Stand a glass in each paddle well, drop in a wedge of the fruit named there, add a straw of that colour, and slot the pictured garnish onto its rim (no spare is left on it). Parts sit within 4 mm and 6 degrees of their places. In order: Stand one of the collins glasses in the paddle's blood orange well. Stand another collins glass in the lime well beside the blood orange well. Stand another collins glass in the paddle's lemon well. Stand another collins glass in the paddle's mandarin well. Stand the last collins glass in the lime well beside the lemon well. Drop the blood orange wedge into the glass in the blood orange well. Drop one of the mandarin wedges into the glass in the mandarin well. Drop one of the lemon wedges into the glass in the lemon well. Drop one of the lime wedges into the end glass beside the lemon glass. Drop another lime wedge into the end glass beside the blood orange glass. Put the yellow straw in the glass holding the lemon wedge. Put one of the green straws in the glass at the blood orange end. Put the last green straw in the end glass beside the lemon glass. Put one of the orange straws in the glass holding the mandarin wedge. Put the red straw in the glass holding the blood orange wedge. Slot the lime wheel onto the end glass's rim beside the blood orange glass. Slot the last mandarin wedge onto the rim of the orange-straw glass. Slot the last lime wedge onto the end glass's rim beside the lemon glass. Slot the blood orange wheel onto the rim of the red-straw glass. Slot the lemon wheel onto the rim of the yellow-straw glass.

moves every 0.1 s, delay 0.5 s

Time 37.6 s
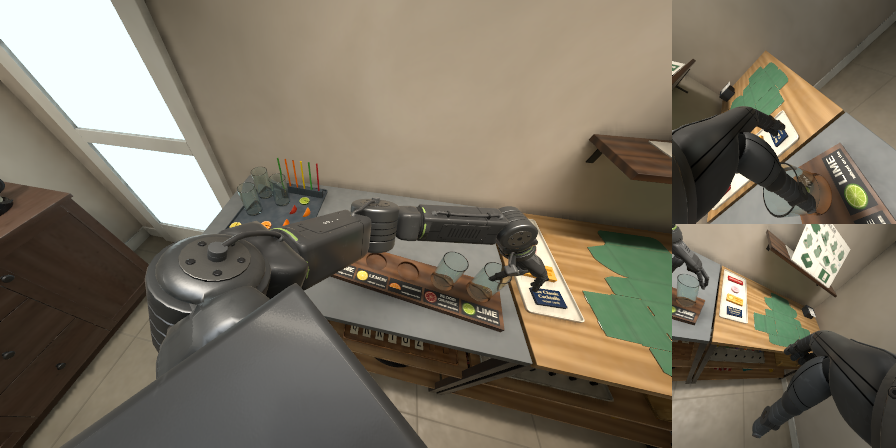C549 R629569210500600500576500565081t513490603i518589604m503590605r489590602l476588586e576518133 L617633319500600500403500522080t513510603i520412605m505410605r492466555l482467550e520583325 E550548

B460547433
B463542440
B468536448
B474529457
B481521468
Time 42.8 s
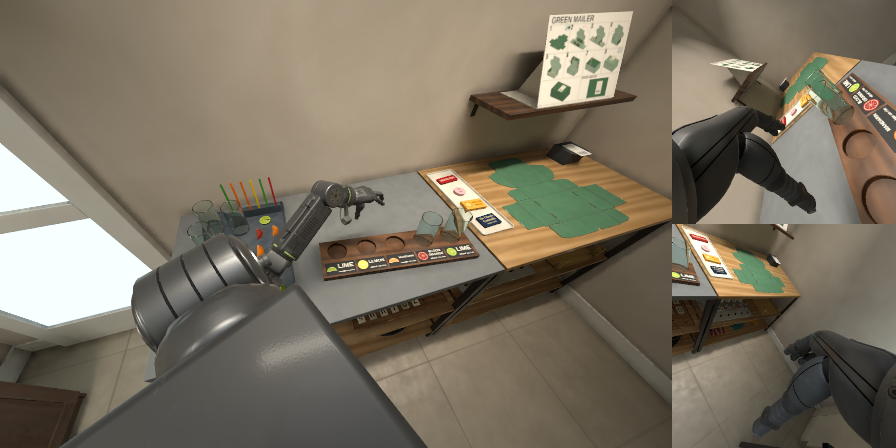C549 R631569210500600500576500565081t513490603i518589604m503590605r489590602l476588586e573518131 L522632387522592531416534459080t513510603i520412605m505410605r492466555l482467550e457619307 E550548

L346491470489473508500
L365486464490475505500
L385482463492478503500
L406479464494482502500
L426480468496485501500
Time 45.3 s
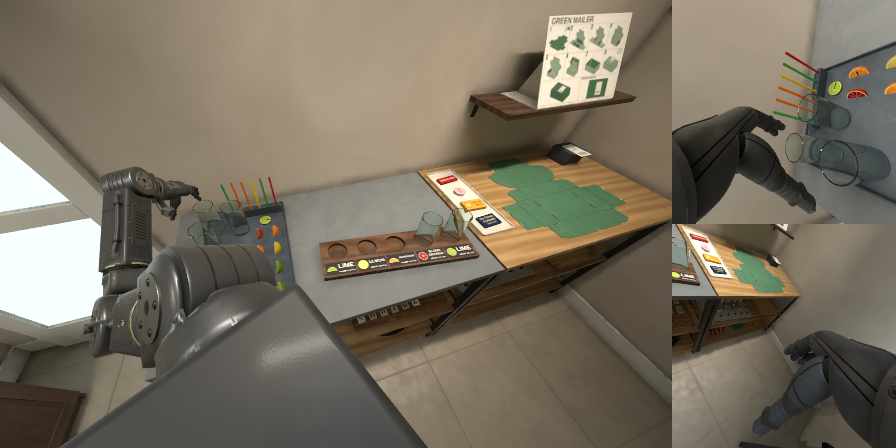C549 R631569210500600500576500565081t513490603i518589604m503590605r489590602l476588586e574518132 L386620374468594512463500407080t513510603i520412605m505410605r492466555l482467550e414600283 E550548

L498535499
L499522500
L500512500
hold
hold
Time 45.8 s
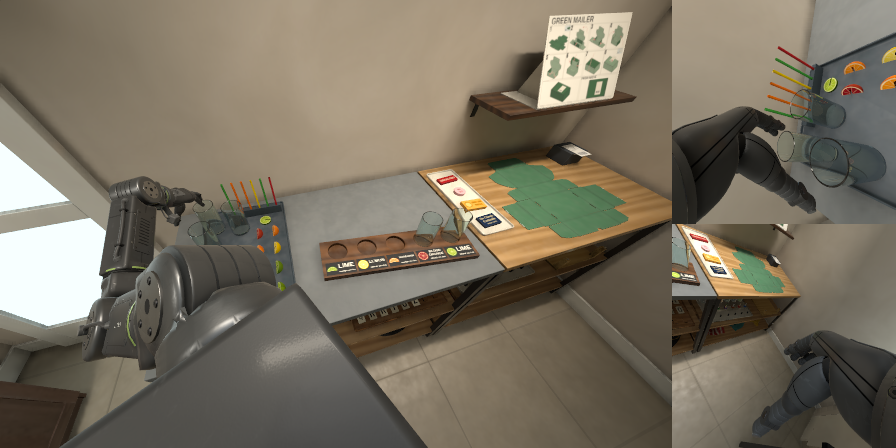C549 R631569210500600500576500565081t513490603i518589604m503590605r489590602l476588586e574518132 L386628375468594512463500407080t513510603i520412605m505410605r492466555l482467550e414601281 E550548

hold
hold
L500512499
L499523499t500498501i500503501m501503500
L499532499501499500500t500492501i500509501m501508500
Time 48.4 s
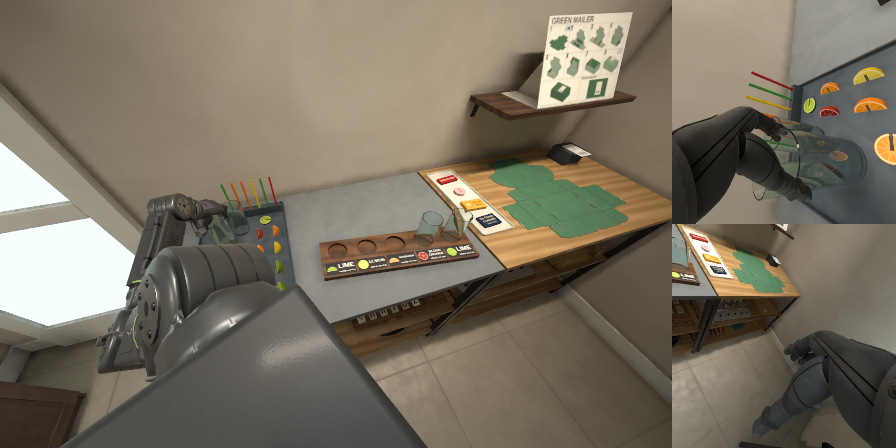C549 R631569210500600500576500565081t513490603i518589604m503590605r489590602l476588586e574518132 L405638375470594517451500413069t513502605i520419607m505421606r492466548l482466544e419606277 E550548

L592500500500519499500
L592500500500519499500
L592500500500519499500
L591499500500519499500e526510532
L591499500500519499500
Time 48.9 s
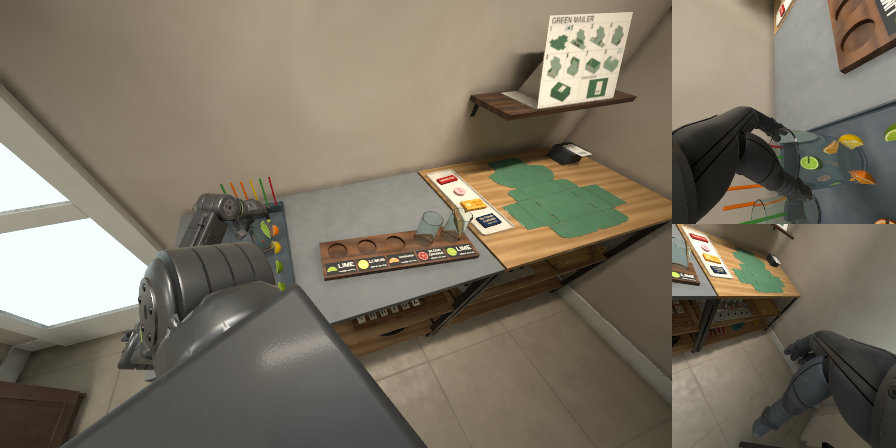C549 R631569210500600500576500565081t513490603i518589604m503590605r489590602l476588586e574518132 L437638375474594523433499426069t513502605i520419607m505421606r491465547l482465543e424611278 E550548

L591499500500519499500
L591500500500519499500
L590501500501519499500
L589501500501519499500e545505537
L583502500501518499500e547503534
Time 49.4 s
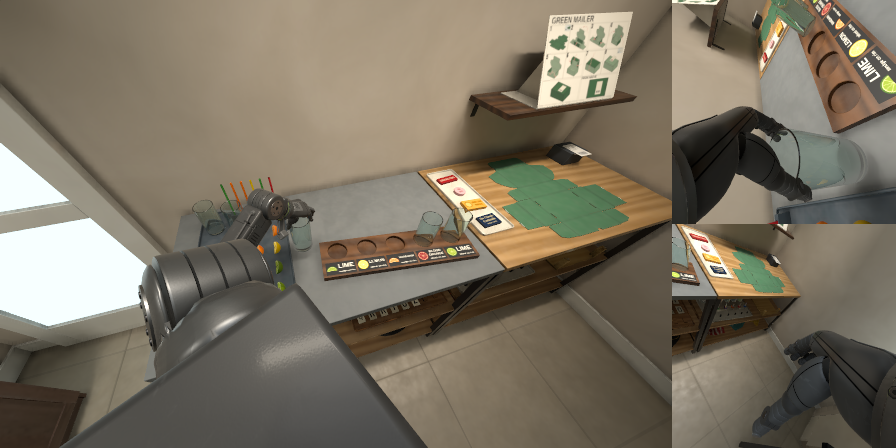C549 R631569210500600500576500565081t513490603i518589604m503590605r489590602l476588586e574518132 L472639376480594529417499445069t513501605i520419607m505421606r491464547l482465543e430615287 E550548

L575503500500516499500e546502529
L561505500500513499500e540500522
L547506500500510499500
L530505499501507500500
hold
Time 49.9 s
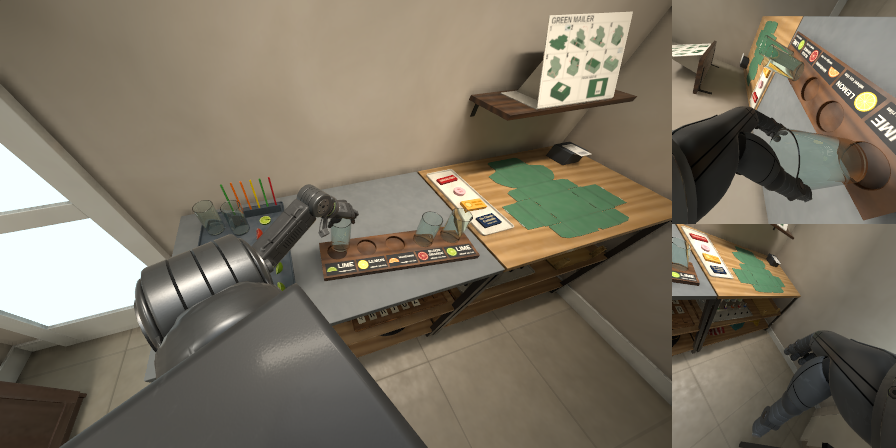C549 R631569210500600500576500565081t513490603i518589604m503590605r489590602l476588586e574518132 L511640377489594533405500469069t513501605i520419607m505421606r491464547l482465543e444617302 E550548

L506500499
hold
L500499500500500499500
hold
hold
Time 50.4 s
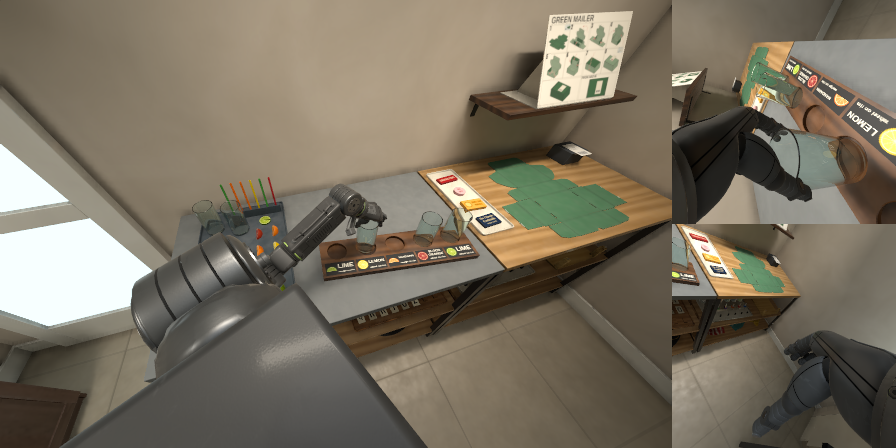C549 R631569210500600500576500565081t513490603i518589604m503590605r489590602l476588586e573518131 L531643377494594534401499484069t513501605i520419607m505421606r491464547l482465543e458618310 E550548

L499501498
L499504497
L499506497
L499506498499500500500
L499504499
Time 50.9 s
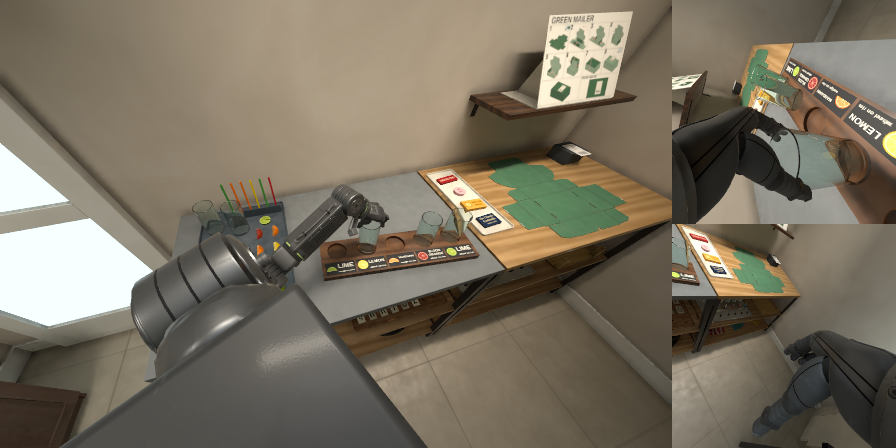C549 R631569210500600500576500565081t513490603i518589604m503590605r489590602l476588586e573518131 L532643377495594534401500485068t513501605i520419607m505421606r491464547l482465543e460618311 E550548

hold
Li500505500
hold
hold
L499498500
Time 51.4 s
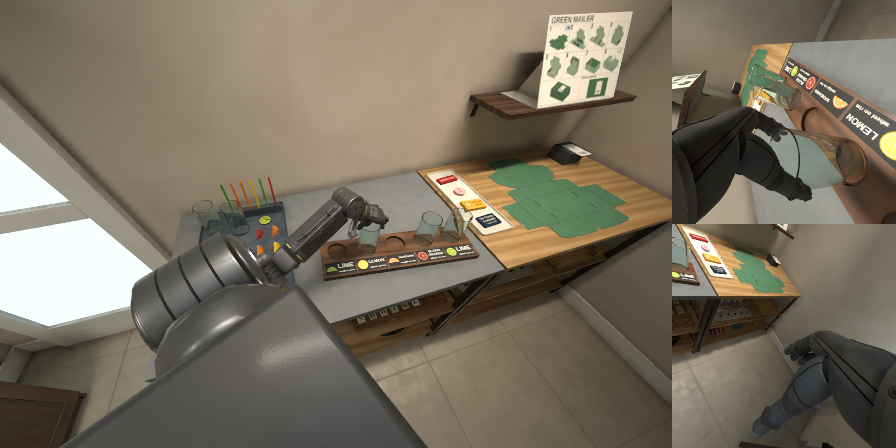C549 R631569210500600500576500565081t513490603i518589604m503590605r489590602l476588586e573518132 L532645377495594534401500485068t512501605i520419607m505421606r491464547l482465543e459618310 E550548

L498495500
L498498501
L497501502
hold
L498501500
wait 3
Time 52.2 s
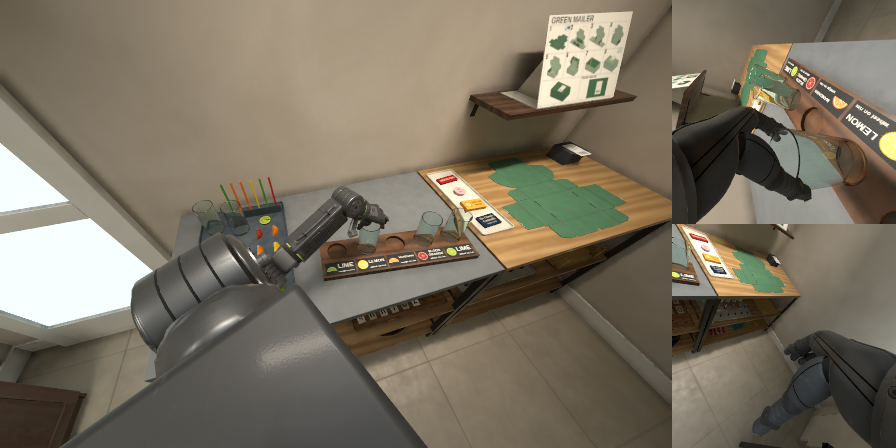C549 R631569210500600500576500565081t513490603i518589604m503590605r489590602l476588586e573518132 L532644377495594533401500485068t512501605i520418607m505421606r491464547l482465543e459618310 E550548

hold
L498499499
hold
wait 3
L499502499t501491501i499502500m500502500
L499506499t500501500i500499500m500501500
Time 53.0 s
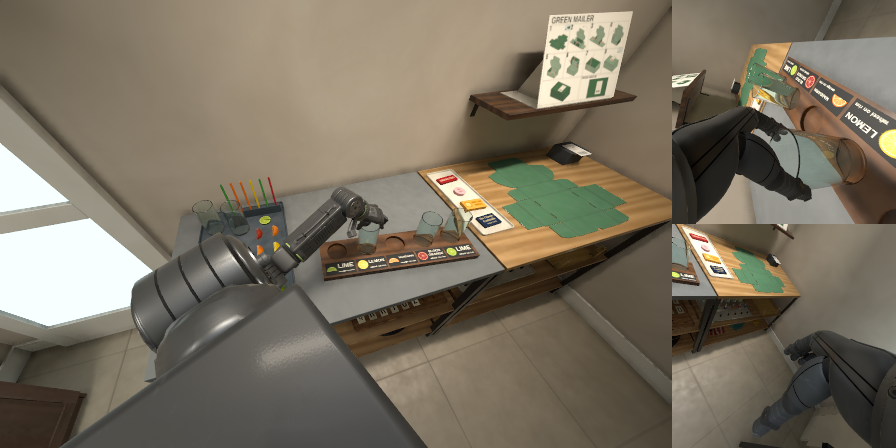C549 R631569210500600500576500565081t513490603i518589604m503590605r489590602l476588586e573518131 L532645377495594533401500485068t512501605i520418607m505421606r491464547l482465543e459618310 E550548

L499507499m500499500
L499506499t499501500i500498500m500498500
Lt500501500m500497500
L499502500t500502500m500497500
L499499501t500503499m500496500
L499495501t500503499
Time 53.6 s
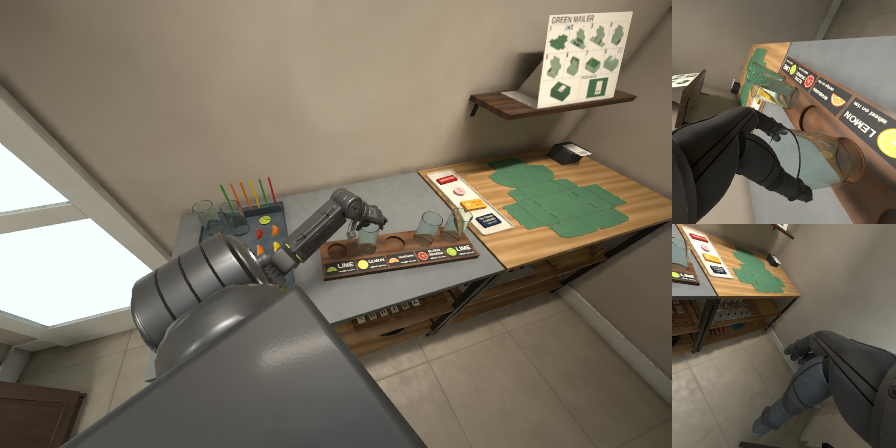C549 R631569210500600500576500565081t513490603i518589604m503590605r489590602l476588586e573518131 L532647377495594533401500485071t513503605i520418607m505421606r491464547l482465543e459618310 E550548

L498485500
L497476500t500501500
L491470501500498500500
L482470503500495500500t500499500i500498499e485491508
L463476507500489500500t500501500i500497499m500497500r500500501l500500501e469489505
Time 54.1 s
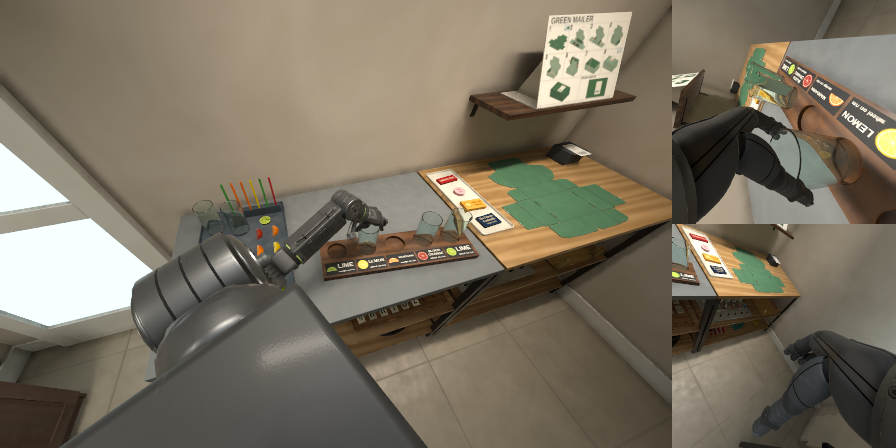C549 R631569210500600500576500565081t513490603i518589604m503590605r489590602l476588586e573518132 L532648377495594533401500485076t513506605i520417606m505416606r491464547l482465543e459618310 E550548

L443483511500484500500i500495499m500495500r500501504l500502504e451483502
L427489514500479500500t500503499i500494498m500496500r500501503l500501503e446483493
L418492516500477500500i500495498r500501505l501502505
L415495517500475500500i500497499r500501504
L413497518500474500500t500502500r500501504l501501503
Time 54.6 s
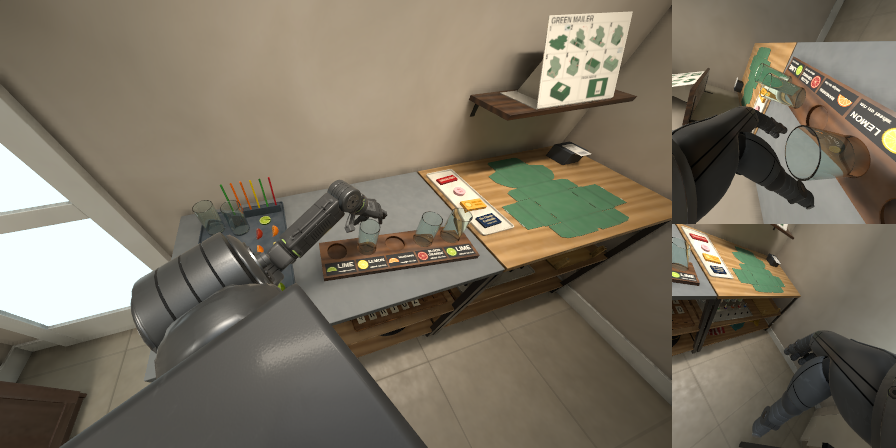C549 R631569210500600500576500565081t513490603i518589604m503590605r489590602l476588586e573518132 L528639378494594533402500482077t513507604i520418607m505415606r491464547l482465543e457617312 E550548

L412499518500474501500i500499500r500500502
L411500517500474501500r500500502l500500501
L410500517500474501500r500500501
L410501518500474501500l500500501
L410501518500473501500
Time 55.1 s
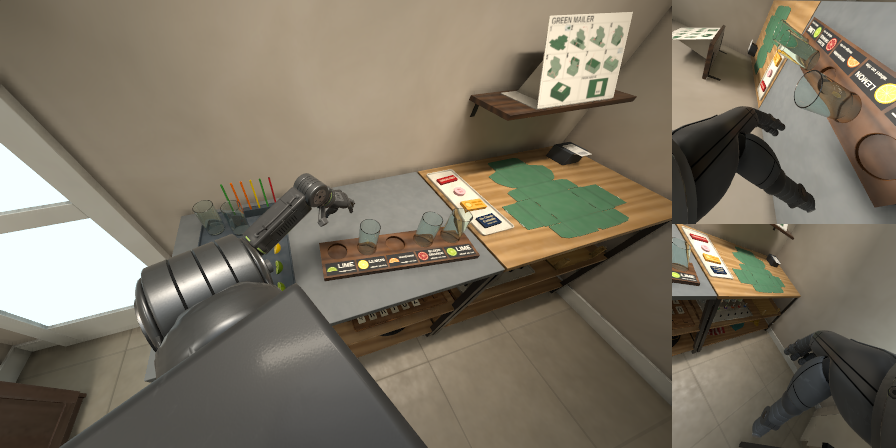C549 R631569210500600500576500565081t513490603i518589604m503590605r489590602l476588586e574518132 L501635383486594530411501455080t512509603i520412604m505411606r492466553l482467548e439611309 E550548

L410501518500473501500
L410501517500473501500
L410501517500474501500
L410502517500474501500
L411503517500474501500
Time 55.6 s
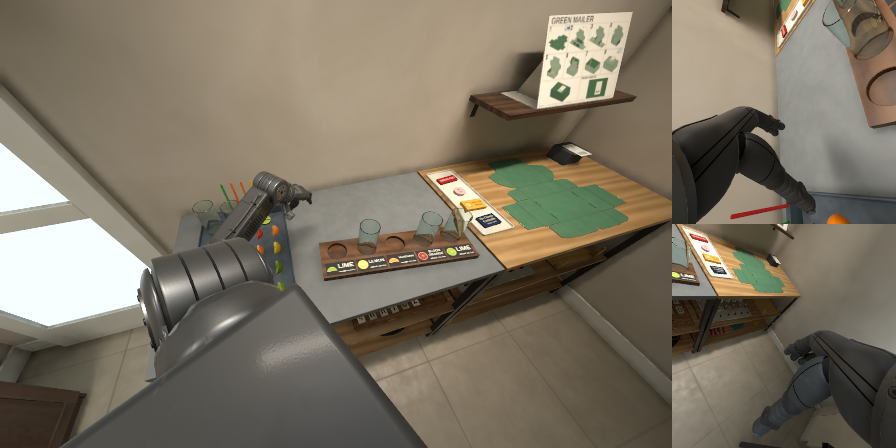C549 R631569210500600500576500565081t513490603i518589604m503590605r489590602l476588586e574518132 L470635389477594524428501430080t512511603i520411604m505411606r492466555l482468550e429610300 E550548

L415505516500475501500
L422506515500477501500
L436508512500481501500
L451509509500485501500
L469508505500490501500
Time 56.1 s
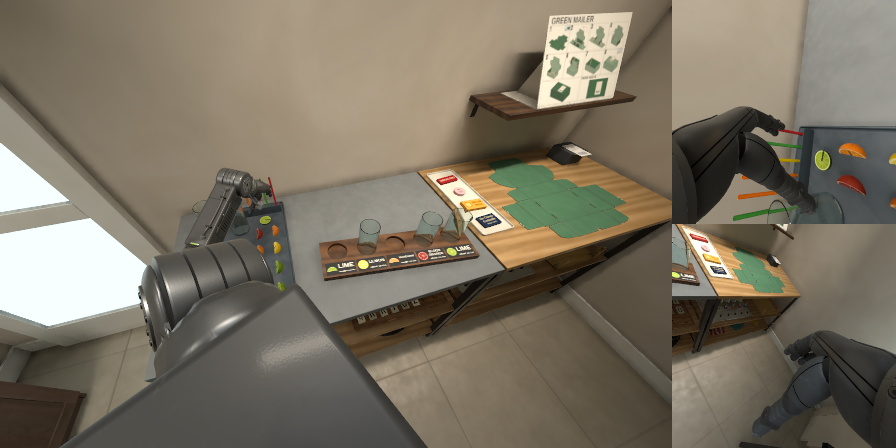C549 R631569210500600500576500565081t513490603i518589604m503590605r489590602l476588586e574518132 L432635397470594513460500408080t512511603i520411604m505411606r492466555l482468550e425607298 E550548

hold
hold
hold
hold
hold
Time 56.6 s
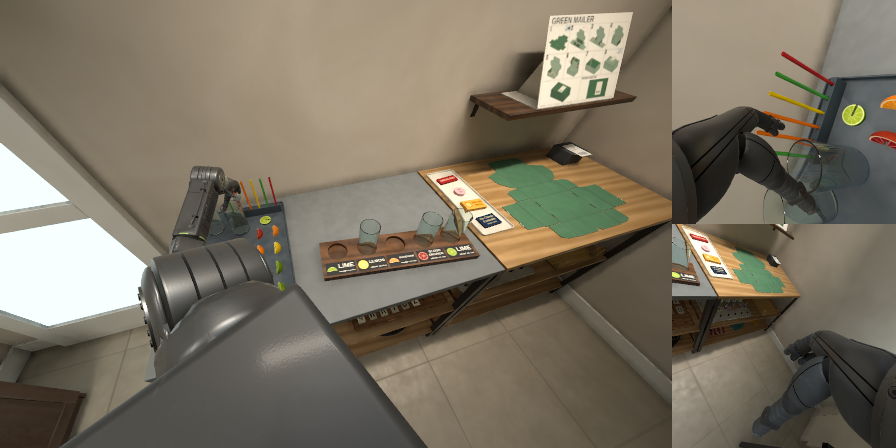C549 R631569210500600500576500565081t513490603i518589604m503590605r489590602l476588586e574518132 L406637402467594505485500401080t512511603i520411604m505411606r492466555l482468550e424603303 E550548

L499512500
L499523500t500495502i500503501m500503500
L499531500t500490502i500508501m500508500
L499531500t500487501i500512501m500511500
L499523499t500495500i500510500m500511500
L500513499i500501500m500504500
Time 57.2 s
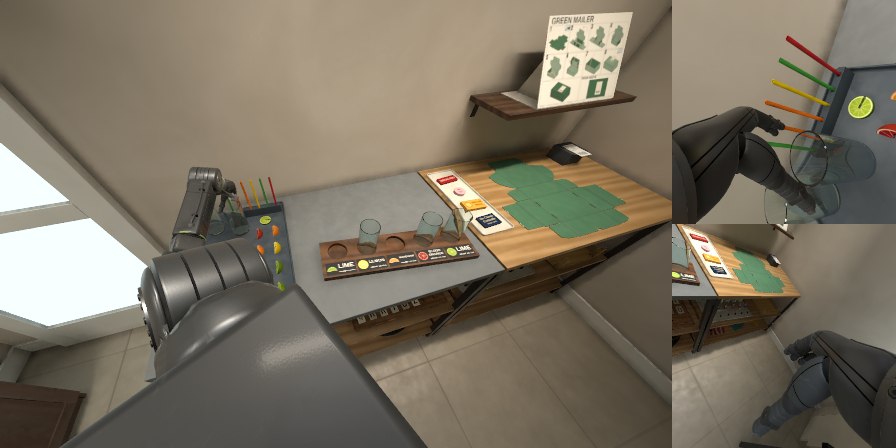C549 R631569210500600500576500565081t513490603i518589604m503590605r489590602l476588586e574518132 L403638402466594504489500401080t512511603i520411604m505411606r492466555l482468550e424602305 E550548

Lt501499500m500499500
Lt501490501i500503500m500501499r500500499l500499499
Lt501483501i500508501m500506500r500500497l501500498
Lt501480501i499510501m500509500
L500497500m500509500l501500498
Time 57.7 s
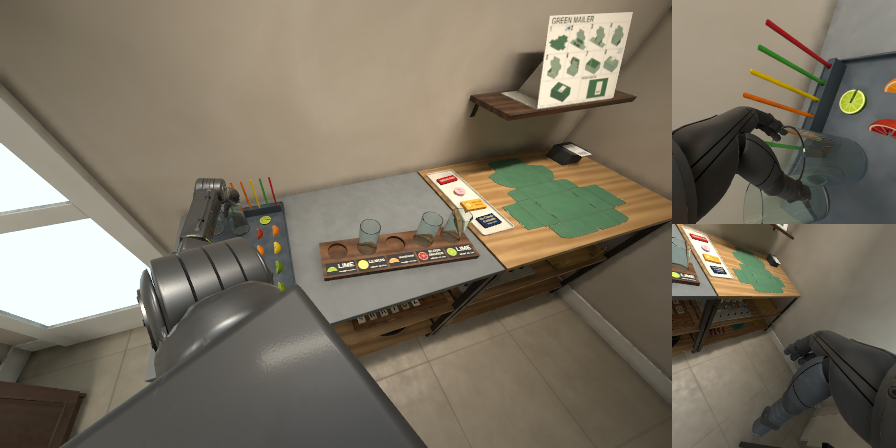C549 R631569210500600500576500565081t513490603i518589604m503590605r489590602l476588586e574518132 L402648402466594504489500401068t512502604i520421605m505421606r492466555l482468550e427604305 E550548

L500488500t501481500i499511500m500510499r500500498l501500498
L501477500r500500498
L508469498501503501500r500500498l500500498
L518465496501506501500t500481500r500500498l500500498
L537464493500511500500
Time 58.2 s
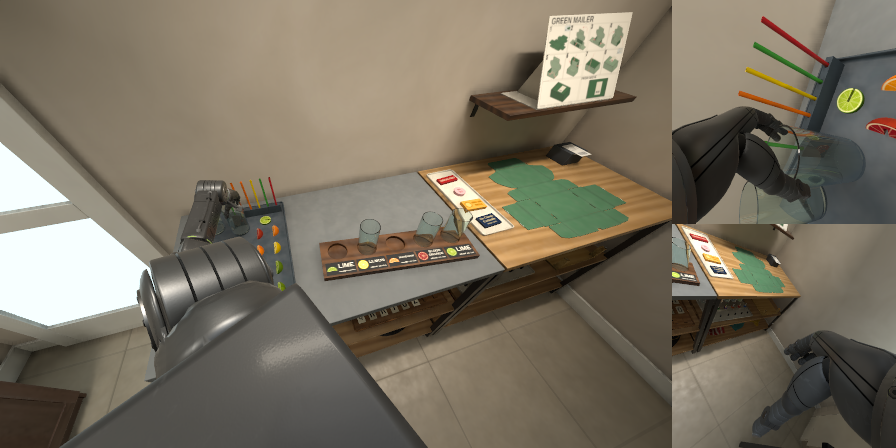C549 R631569210500600500576500565081t513490603i518589604m503590605r489590602l476588586e574518132 L403649402466594504489500401066t512499605i520421606m505421605r492466553l483467548e427605305 E550548

L554465490500515500500r500500498l500500498
L569467489500519500500
L577469487500522500500
L581471487499523500500
L582471486499524499500t499481500r500499499l500499500e495493504
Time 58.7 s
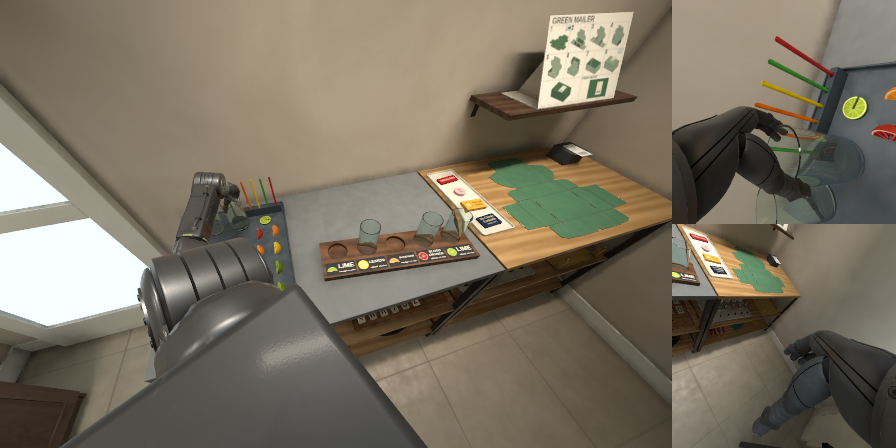C549 R631569210500600500576500565081t513490603i518589604m503590605r489590602l476588586e574518131 L406641402466594505485500401065t513499605i520421605m505421605r492467550l483467545e425604304 E550548

L583472486499524499500e487481510
L583473486499524499500e486476516
L583474486499524499500e485469522
L583475486499524499500e491468528
L584475486499524499500r499499499l500499499e499470533
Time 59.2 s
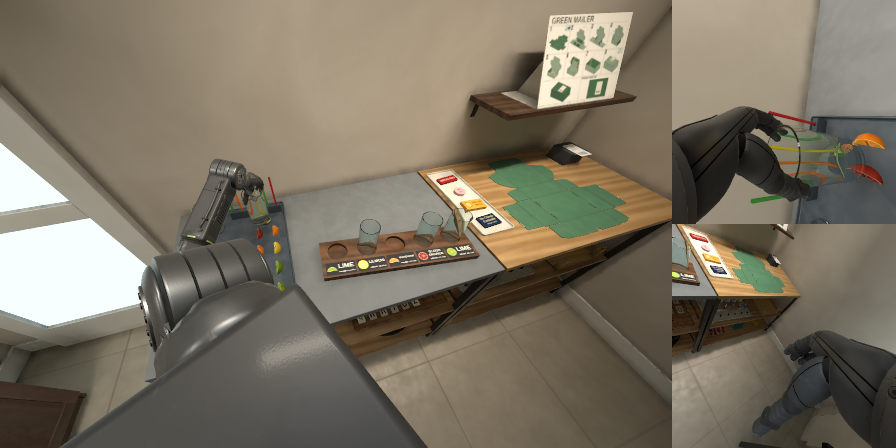C549 R631569210500600500576500565081t513490603i518589604m503590605r489590602l476588586e574518132 L432629399467593514460500408065t513499605i520421605m505421605r492467549l482467544e425605301 E550548

L583475485499524499500e507473536
L583474486499525499500e512473540
L583473486500525499500e517469543
L582473486500525499500
L582473486500524499500
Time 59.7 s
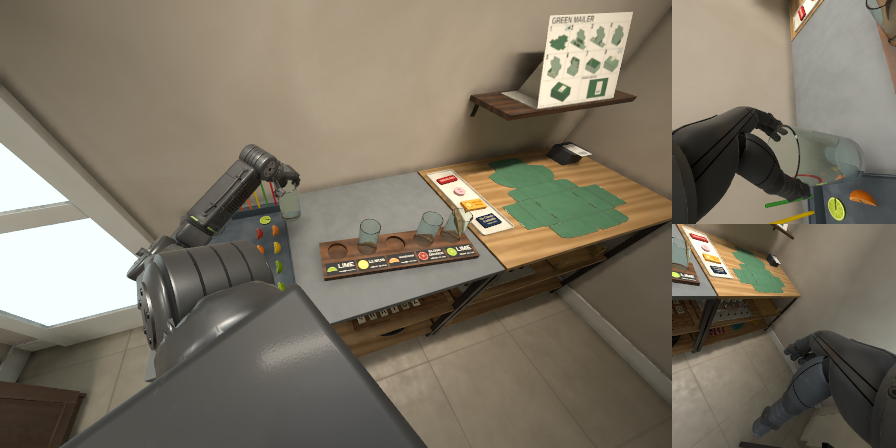C549 R631569210500600500576500565081t513490603i518589604m503590605r489590602l476588586e574518132 L464618395473594523434499425065t512499605i520421605m505421605r492466548l482466544e420596307 E550548

L579473487500523499500e531457545
L574474488500522499500e540477538
L573476489499522499500e552504530
L577479489500523499500e563515527
L582489488500524499500e570519523
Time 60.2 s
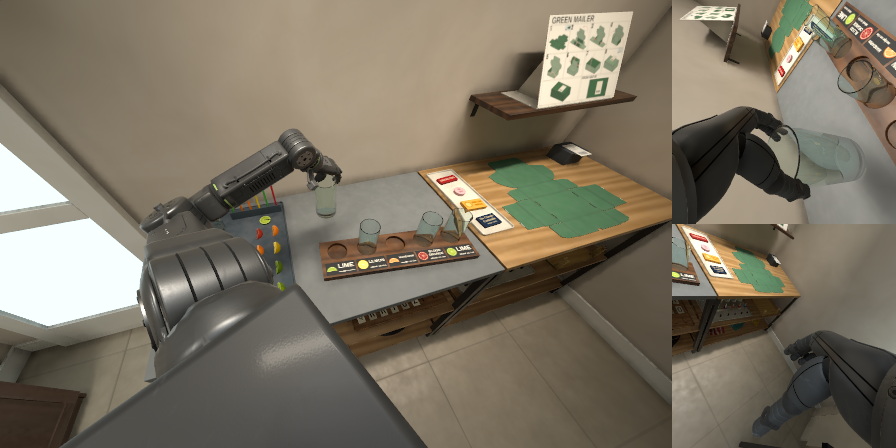C549 R631569210500600500576500565081t513490603i518589604m503590605r489590602l476588586e574518131 L497609390482594530413499450065t512499605i520421605m505421605r491465547l482465543e424584323 E550548

L583500487501525499500
L575515488501522499500
L563528489501519499500
L548539491501514499500
L536547493500511499500
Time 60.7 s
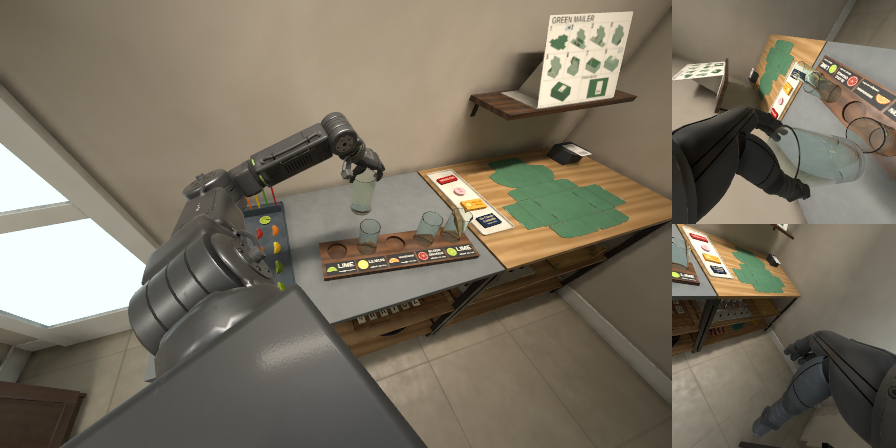C549 R631569210500600500576500565081t513490603i518589604m503590605r489590602l476588586e574518131 L527601386491594533402498478065t512499605i520421605m505421605r491465547l482465543e440578337 E550548

L526553495500508499500
L519557497500506499500
L513560498
L508561498501503500500
L504555499
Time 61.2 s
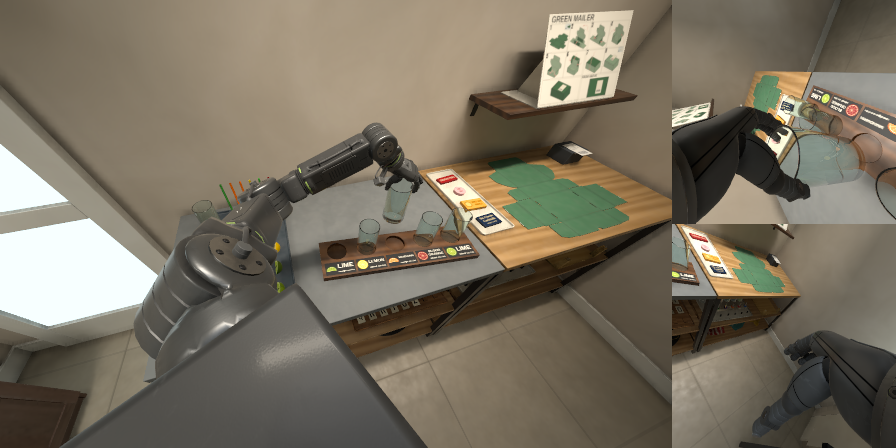C549 R631569210500600500576500565081t513490603i518589604m503590605r489590602l476588586e573518131 L552610383500594534400499504065t512499605i520421605m505421605r491465547l482465543e463586341 E550548

L501547499
L500531499
L499517499
L499506499
hold
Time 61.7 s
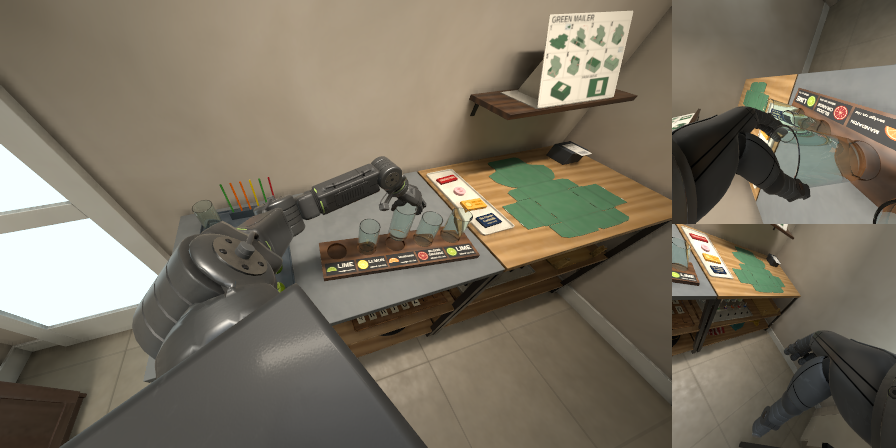C549 R631569210500600500576500565081t513490603i518589604m503590605r489590602l476588586e573518131 L560632382503594533401499511065t512499605i520421605m505421605r491465547l482465543e470594337 E550548

hold
hold
L499501500500500499500
L498504500
L498506500499500499500t501482500i499511501r500499500
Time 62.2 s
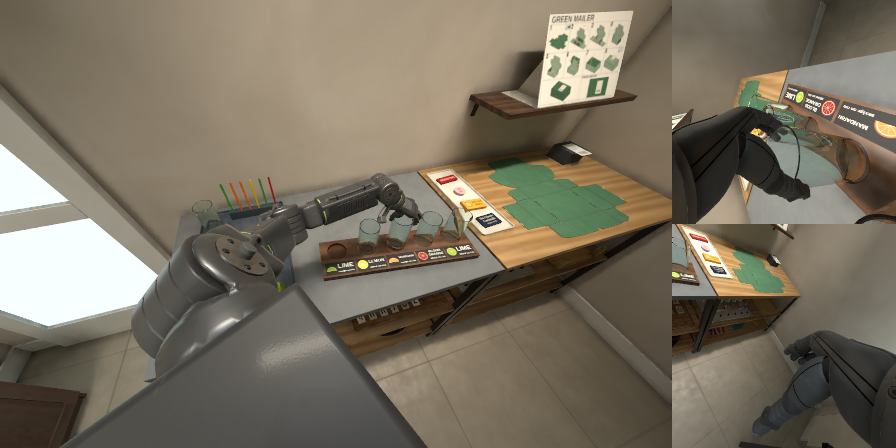C549 R631569210500600500576500565081t513490603i518589604m503590605r489590602l476588586e573518131 L560643382503594534401499512065t512499605i520421605m505421605r491465547l482465543e472598335 E550548

L498507500
hold
hold
hold
hold
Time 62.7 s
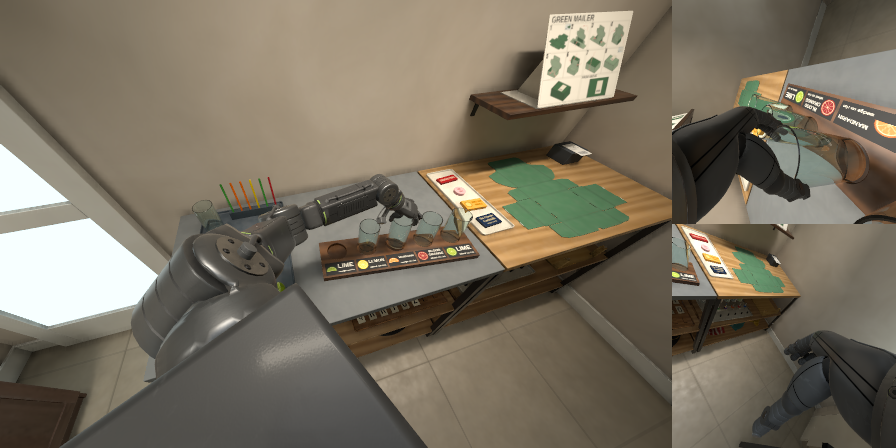C549 R631569210500600500576500565081t513490603i518589604m503590605r489590602l476588586e573518131 L560644382503594534401499512065t512499605i520421605m505421605r491465547l482465543e472598334 E550548

L499503499t500486500i499508501m500507500
L499506499t500495500i500503500m500502500
L499507499t500501500i500499500m500499500
L499505499t500501500i500499500m500499500
L499503499t500501500i500498500m500498500
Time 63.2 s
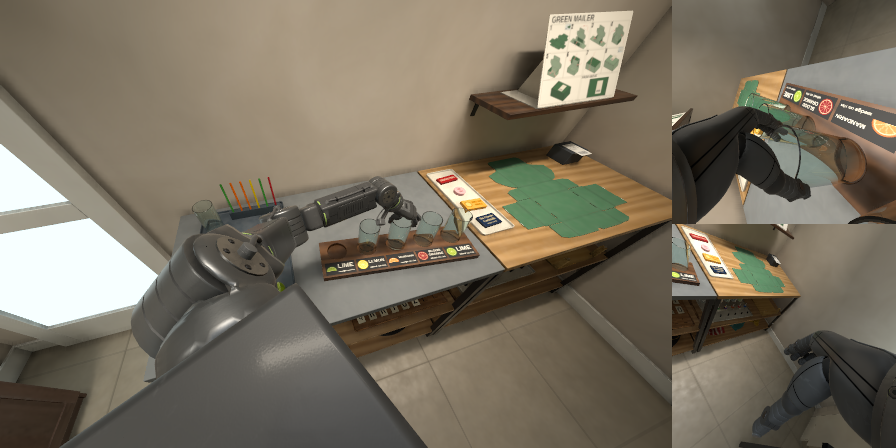C549 R631569210500600500576500565081t513490603i518589604m503590605r489590602l476588586e573518131 L560646382504594533401500512065t513499605i520421605m505421605r491464547l482465543e472599334 E550548

Lt500502500i500498500m500498500
L499499499t500505500i500495500m500494500r500501501l500500501
L499495500t500508499i500493499m500491500r500501504l501502502
L499486500m500493500r500501503l500502504
L498477500i500497499r500501506l500501503
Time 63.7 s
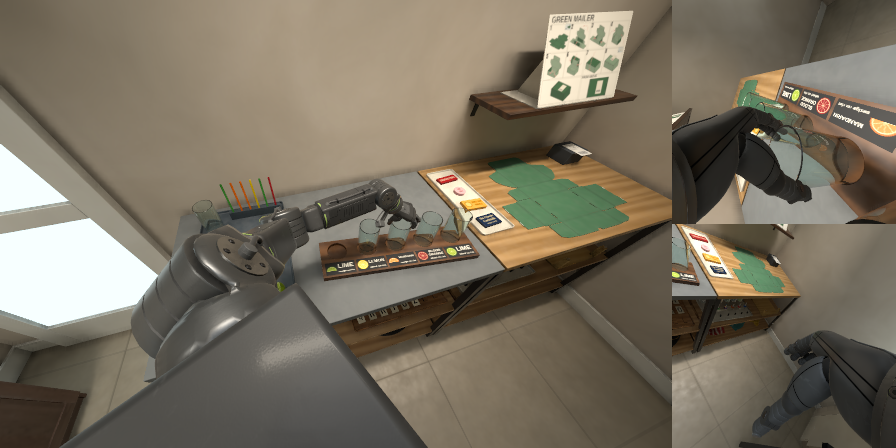C549 R631569210500600500576500565081t513490603i518589604m503590605r489590602l476588586e573518131 L560648382504594533401500512069t513502604i520419605m505420605r491464547l482465543e473599334 E550548

L493471500501498500500l500500502
L484469501501495500500l501500501
L465474503501490501500t500501500r500500502l501500501
L446481506502485502500l500500501
L429488508502480503500l500500501
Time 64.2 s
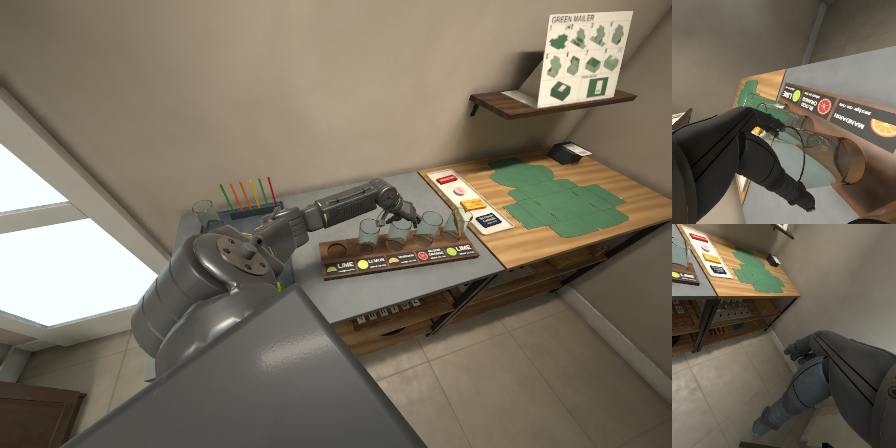C549 R631569210500600500576500565081t513490603i518589604m503590605r489590602l476588586e573518131 L560646382504594533401500512080t512509604i520412604m505411605r491465551l482467546e473599334 E550548

L419492509503477503500l500500501
L414495509503475503500l500500501
L412497509503475503500l500500501
L412498509503475504500l500500502
L413499509503475504500
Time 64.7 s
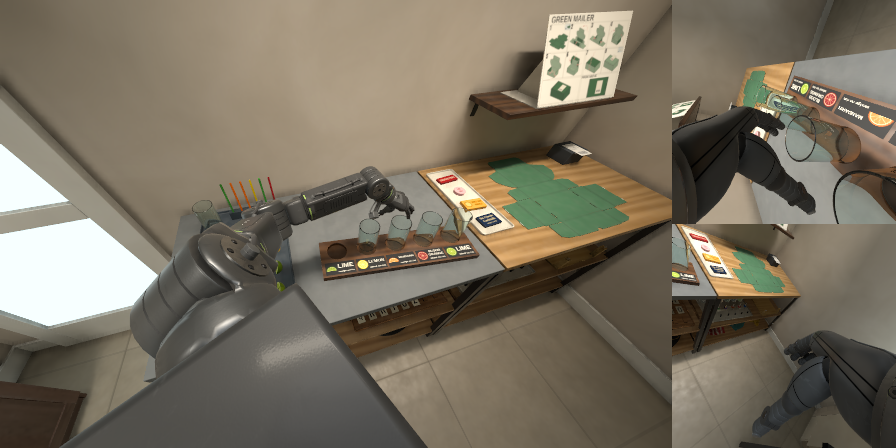C549 R631569210500600500576500565081t513490603i518589604m503590605r489590602l476588586e573518131 L549636384499594535400499500080t512511603i520411604m505411605r492466555l482467548e463596336 E550548

L416499509503476504500e453447490
L420499508503477503500e459468481
L421499509503477503500e463495469
L416499510503475504500e465513460
L410498511504474505500
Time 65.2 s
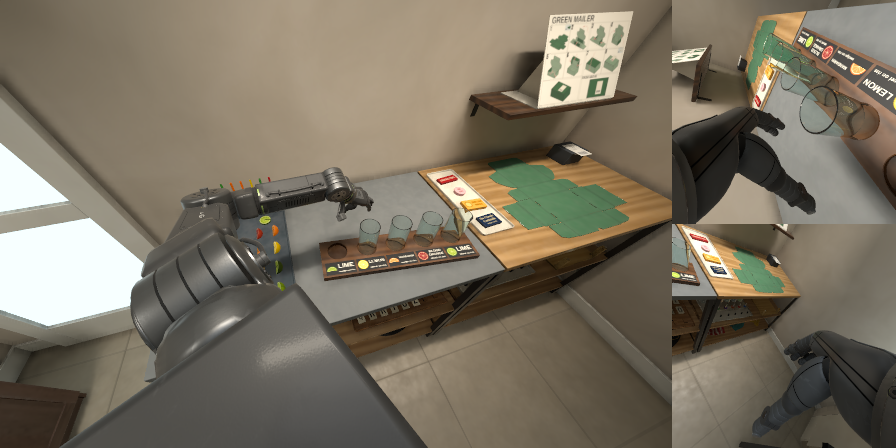C549 R631569210500600500576500565081t513490603i518589604m503590605r489590602l476588586e574518131 L515635387483592536406496468080t512511603i520411604m505411605r492466555l482467550e437585332 E550548

L406499511504473505500
L406499511504473505500
L406500511503473505500
L407501510503474505500
L408501510503474505500
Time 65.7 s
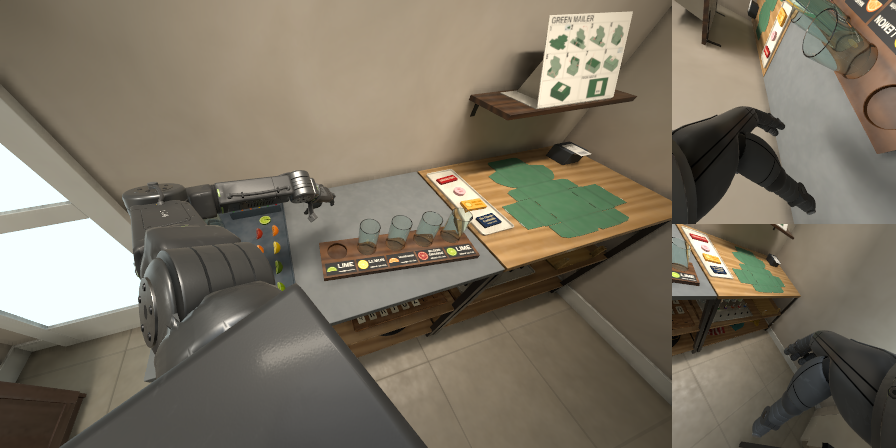C549 R631569210500600500576500565081t513490603i518589604m503590605r489590602l476588586e574518132 L484635391470590531420494440080t512511603i520411604m505411605r492466555l482467550e420575324 E550548

L408501510503474505500e496517475
L408501510503473504500
L408502510503473504500
L408502509503473504500
L409502510503474504500
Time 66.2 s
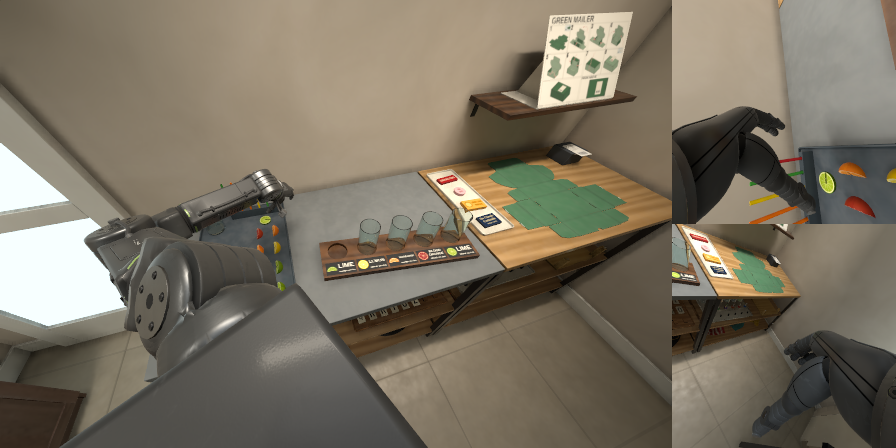C549 R631569210500600500576500565081t513490603i518589604m503590605r489590602l476588586e574518132 L450634395456587522445494416080t512511603i520411604m505411605r492466555l482467550e412582309 E550548

L409503509503474504500
L413504509503475504500
L419506508503477504500
L432507506503481504500
L446509504502485503500
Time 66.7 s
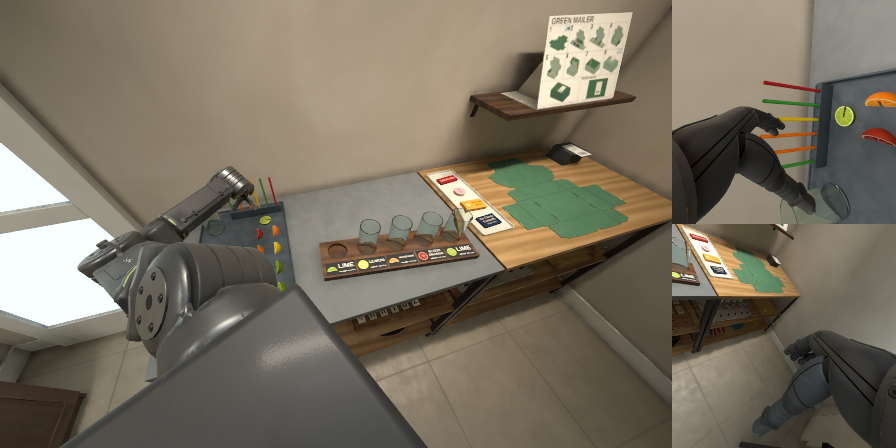C549 R631569210500600500576500565081t513490603i518589604m503590605r489590602l476588586e574518132 L415635399447584509477496403080t512511603i520411604m505411605r492466555l482467550e411586302 E550548

L465508502501490502500
L480506500
L491503498500497501500
hold
hold
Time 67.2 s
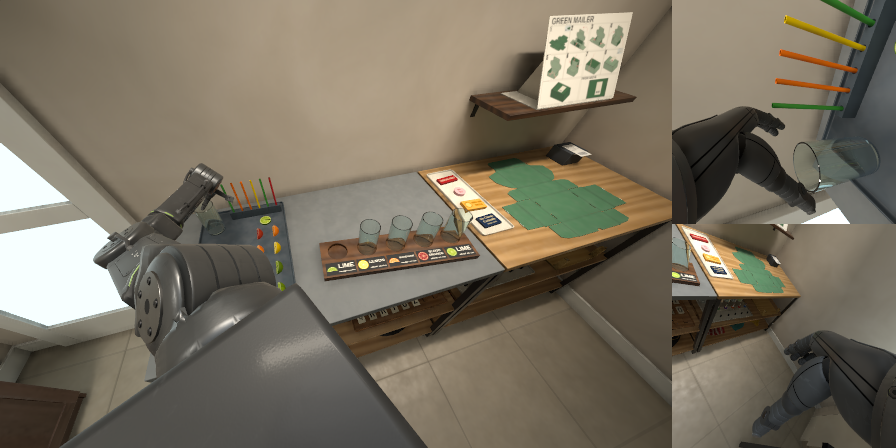C549 R631569210500600500576500565081t513490603i518589604m503590605r489590602l476588586e574518132 L384636402443582495507499400080t512511603i520411604m505411605r492466555l482467550e414586307 E550548

hold
hold
hold
hold
hold
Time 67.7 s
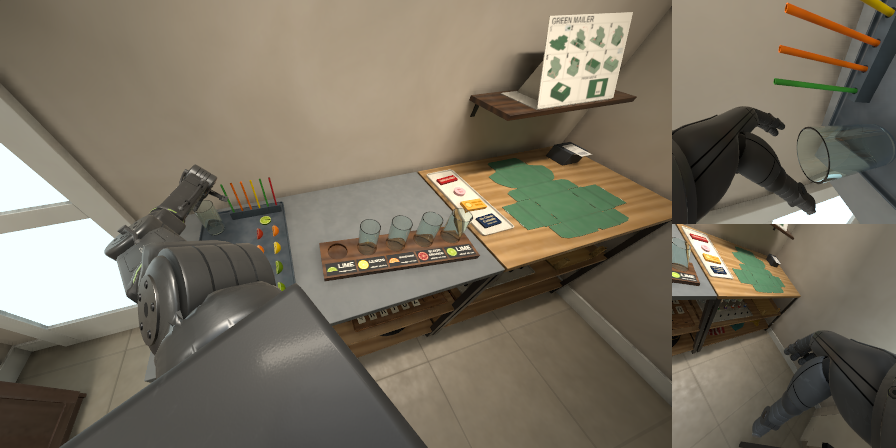C549 R631569210500600500576500565081t513490603i518589604m503590605r489590602l476588586e574518132 L377638402442581491514500401080t512511603i520411604m505411605r492466555l482467550e416586311 E550548

hold
L501512499e502501502
L501524499t500497501i500506501m500503500
L500532499t500492501i500509501m500508500
L500531500t500488501i500508501m500512500
L500523500t500494500i500506500m500511500
Lt500496500i500501500m500505500
Lt501496501i500502501m500501500
Lt501488502i499505501m500503500r500500498l501500498
